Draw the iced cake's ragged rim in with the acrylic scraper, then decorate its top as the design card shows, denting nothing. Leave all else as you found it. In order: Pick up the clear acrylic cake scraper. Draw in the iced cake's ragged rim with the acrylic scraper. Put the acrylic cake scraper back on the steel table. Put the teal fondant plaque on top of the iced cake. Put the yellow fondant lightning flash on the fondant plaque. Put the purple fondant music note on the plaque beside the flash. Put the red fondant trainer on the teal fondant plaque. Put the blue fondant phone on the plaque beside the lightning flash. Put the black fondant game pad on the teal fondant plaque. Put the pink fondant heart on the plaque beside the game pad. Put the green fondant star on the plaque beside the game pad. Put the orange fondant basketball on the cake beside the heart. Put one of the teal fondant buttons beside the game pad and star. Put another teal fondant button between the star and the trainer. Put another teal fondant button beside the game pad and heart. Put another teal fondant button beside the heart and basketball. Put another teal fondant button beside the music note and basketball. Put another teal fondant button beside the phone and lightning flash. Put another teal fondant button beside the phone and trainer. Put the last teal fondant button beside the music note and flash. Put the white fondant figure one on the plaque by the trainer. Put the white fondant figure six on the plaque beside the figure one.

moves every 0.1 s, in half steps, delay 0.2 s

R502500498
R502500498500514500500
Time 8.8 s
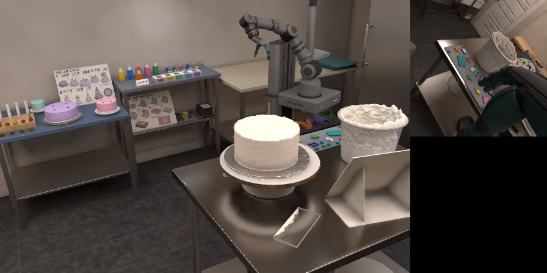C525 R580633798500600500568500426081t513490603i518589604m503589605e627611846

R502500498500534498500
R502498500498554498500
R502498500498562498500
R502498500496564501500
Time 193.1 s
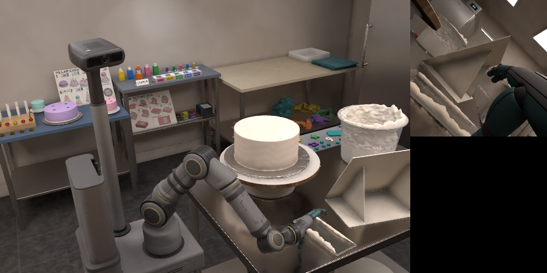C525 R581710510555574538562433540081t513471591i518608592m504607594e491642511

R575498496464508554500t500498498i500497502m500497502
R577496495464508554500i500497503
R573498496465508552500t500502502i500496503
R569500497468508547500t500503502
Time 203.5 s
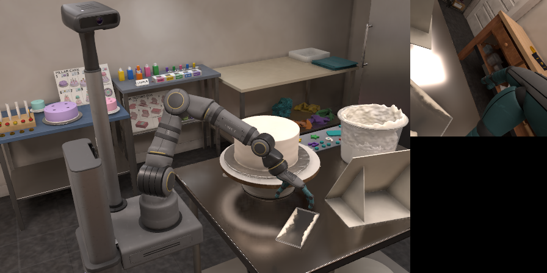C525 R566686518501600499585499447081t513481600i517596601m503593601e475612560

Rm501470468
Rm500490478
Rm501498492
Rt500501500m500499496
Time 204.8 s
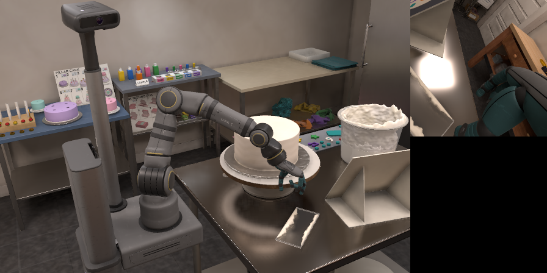C525 R564676523497600501593503464033t513507605i513569605m505536563e469606553

R485414540502434518500t500509500i500495500e497486444
R484416542499434516500t500503500i500495500e506492460
R480416545499434516500t500504500e515500483
R477420549497434517500t500503499i500496499
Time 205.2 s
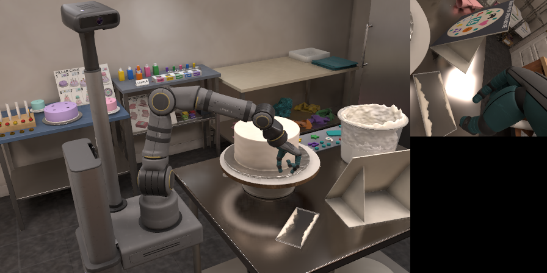C525 R561661530487599499599513503014t513520605i513556605m505536563e465602540

R474424554495432517500t500512497i501489497m500500498
R469430559493432516500t500501500i500499500m500500499
R465436562493432516500t500506498i501494498m500500499
R458442565491434514500t499497501i499506501m500500501
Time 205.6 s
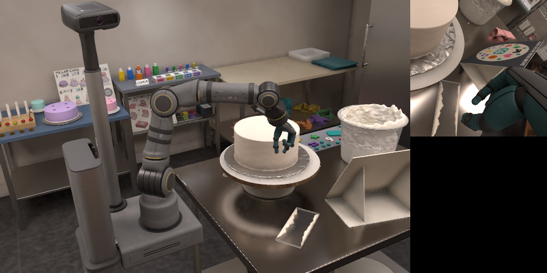C525 R557647537479597490588523541006t513525604i513551604m505536562e468602539

R454450568489434514500
R449458571488434513500
R445466574486434513500t500498501
R441476575486434511500
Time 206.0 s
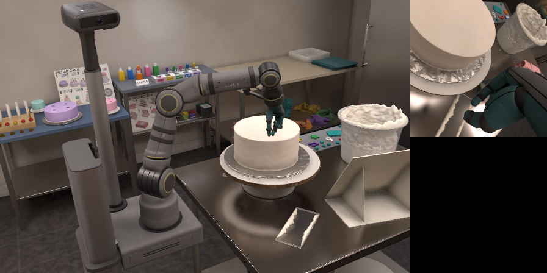C525 R550636548478595476563533570005t513527604i513551604m505536562e470603541

R437484575485434509500
R435494576485434507500
R431500577485436505500
R423508586484442503500
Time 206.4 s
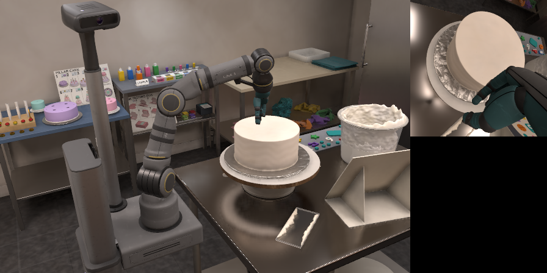C525 R540631561486591460529542586008t512525605i513553605m505536563e470604543

R415514596488452502500
R411518609492470502500e467496509
R411522617496486501500e473500518
R416528622e478506533
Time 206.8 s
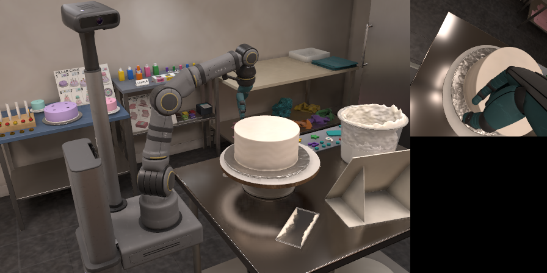C525 R527631576501586449496551586008t512525605i513553605m505536563e465603544

R421534626e482512544
R431538626
R439538626
R449540614
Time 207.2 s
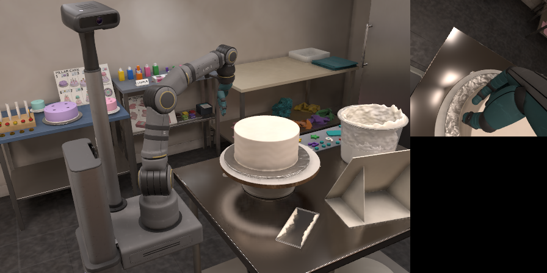C525 R512636597504585447490553584008t512525605i513553605m505536563e461603549

R459536602
R469532581
R480524563
R489516537
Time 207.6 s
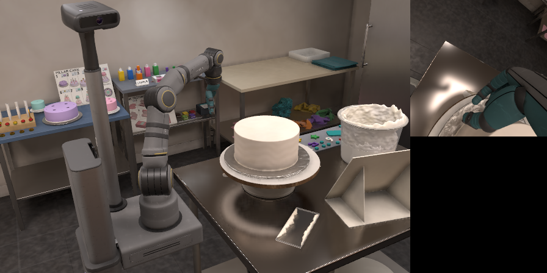C525 R502643618504585447490553584008t512525605i513553605m505536563e460609561

hold
hold
R502498498
hold
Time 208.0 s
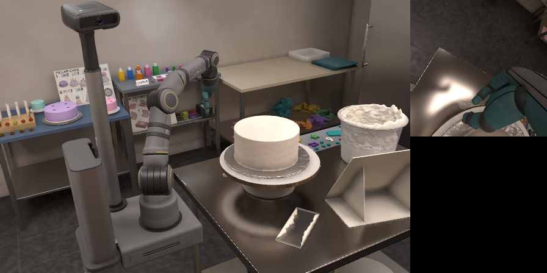C525 R499646627504585447491553584008t512525605i513553605m505536563e461613567

hold
hold
Re511496492
hold
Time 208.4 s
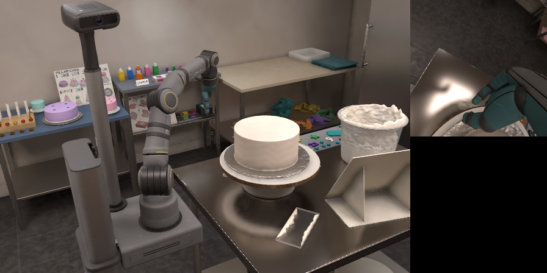C525 R499646627504585448491552585008t512525605i513553605m505536563e461613567

R504498497e520494486
Re516496489
hold
hold
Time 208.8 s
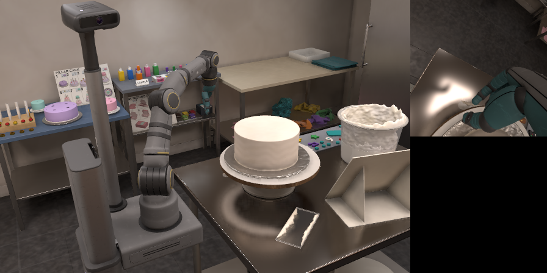C525 R499646627504585448491553585008t512525605i513553605m505536563e462612565

hold
hold
B499503500
B498510500
B496521499
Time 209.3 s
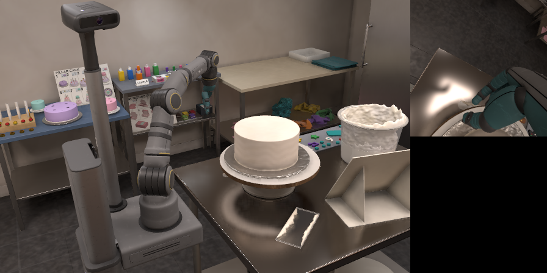C525 R499646627504585448491552585008t512525605i513553605m505536563e464612564

B494532499
B491542499
B489551499
B488558498
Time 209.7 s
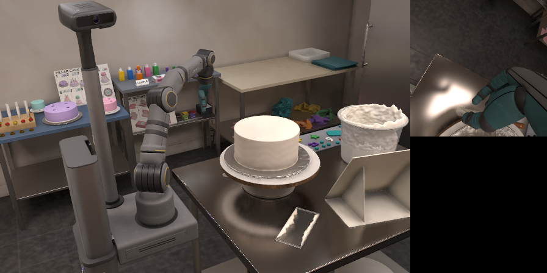C525 R494646634504585448491552585008t512525605i513553605m505536563e460612570

B487564498
B486569498
B485572498
B484573498
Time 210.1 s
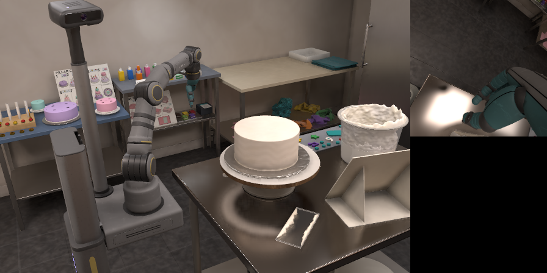C525 R480646653504585448491552585008t512525605i513553605m505536563e446612588

B485572498
B486569498
B487565499
B487559499
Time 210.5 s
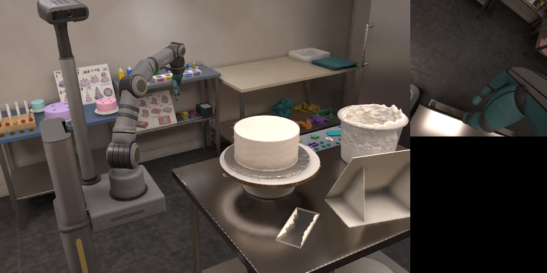C525 R463646677503585448492552585008t512525605i513553605m505536563e429612612

B489551499
B491542498
B493533499
B495522499
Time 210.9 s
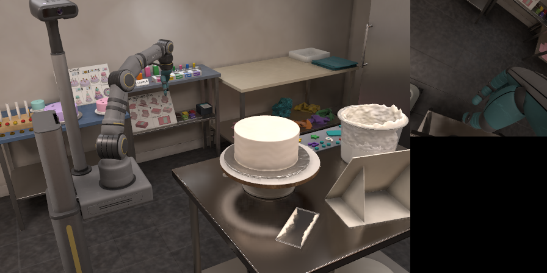C525 R449646696503585448492553585008t512525605i513553605m505536563e415612631

B498511500
B500505497
B500506492
B500511484
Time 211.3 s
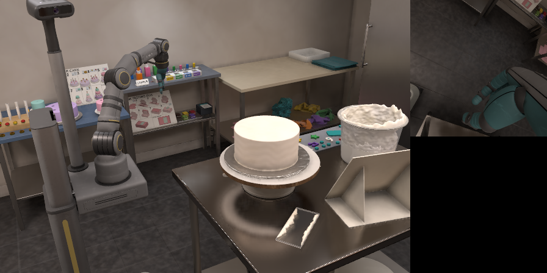C525 R445646702503585448492552585008t512525605i513553605m505536563e409611639

B501517477
B501523469
B501529462
B501534455
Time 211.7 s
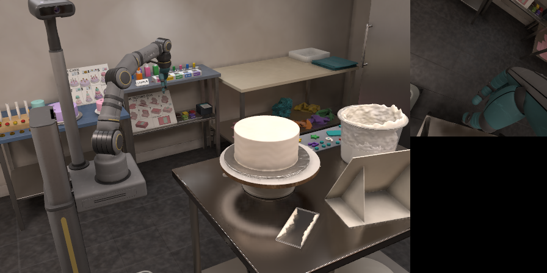C525 R448646703501585448496552585008t512525605i513553605m505536563e409612642

B502538449
B503543442
B503548436
B504552431
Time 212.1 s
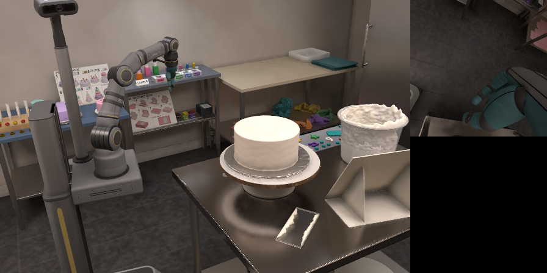C525 R457646707494585448507552585008t512525605i513553605m505536563e410612651

B504555426
B505558421
B505561417
B505564415
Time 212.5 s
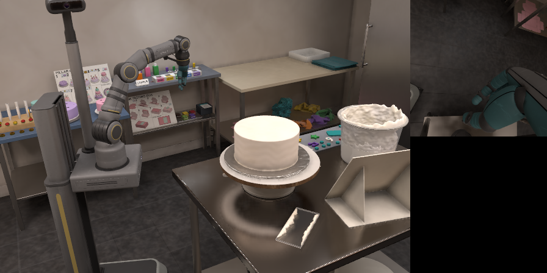C525 R470646711484585450523552582008t512525605i513553605m505536563e414612665

B505566412
B506567410
B506568409
B506569408
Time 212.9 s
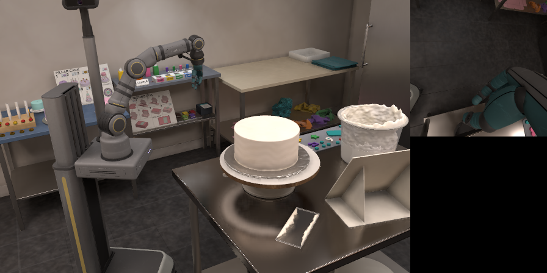C525 R487646712472585455542552574008t512525605i513553605m505536563e421612680

B506569408
B506568408
B506567409
B506566411
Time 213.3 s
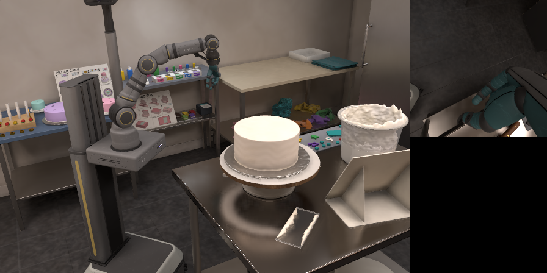C525 R505646709462585464560552561008t512525605i513553605m505536563e433612695

B506564414
B505562417
B505559421
B504556425
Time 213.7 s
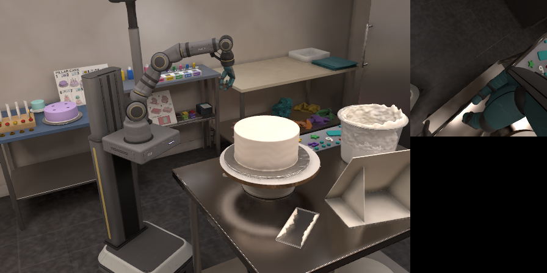C525 R522646702454585474573552545008t512525605i513553605m505536563e448612705

B504552430
B503549435
B503545440
B502540446
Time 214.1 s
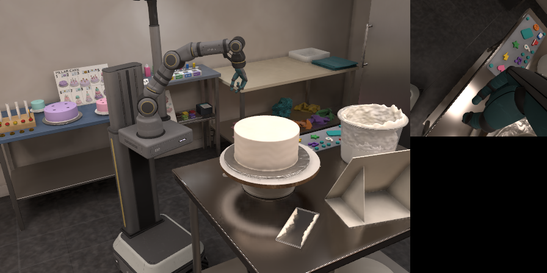C525 R533646692450585484580552529008t512525605i513553605m505536563e463612711

B502534453
B501529460
B501525467
B500519475
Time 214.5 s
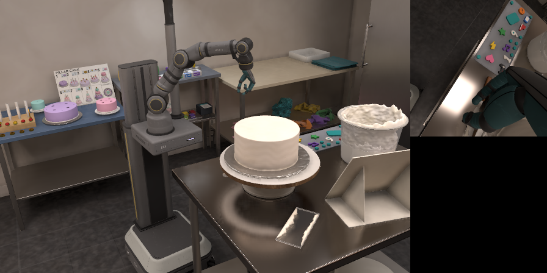C525 R540646684448585491583552517008t512525605i513553605m505536563e474612713

B500513483
B500507490
hold
hold
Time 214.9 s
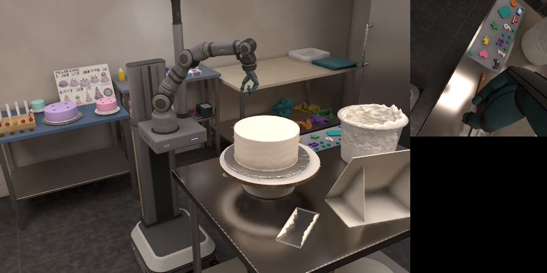C525 R543646681448585495584552511008t512525605i513553605m505536563e479612714

hold
hold
B501504500
B503513499
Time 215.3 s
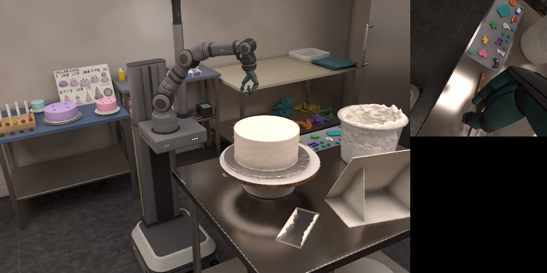C525 R543646680448585495584552511008t512525605i513553605m505536563e480612714

B505523499
B508533499
B510543498
B512552497
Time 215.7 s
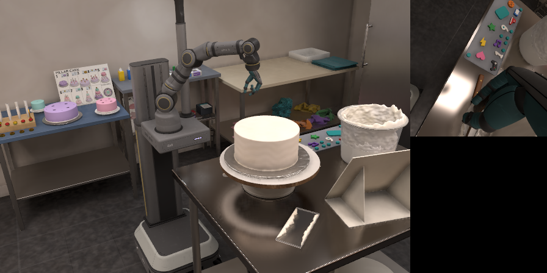C525 R549646681448585495585552511008t512525605i513553605m505536563e484612715

B513558497
B515564498
B516568497
B517572497
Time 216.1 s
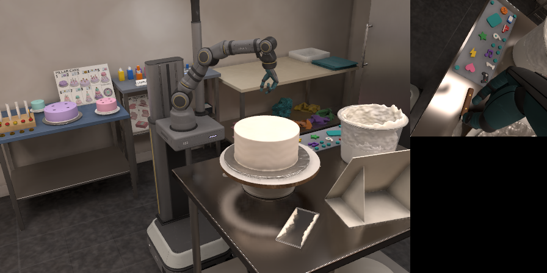C525 R569646686448585495585552510008t512525605i513553605m505536563e503612719

B517573497
B517573497
B516571497
B516568497
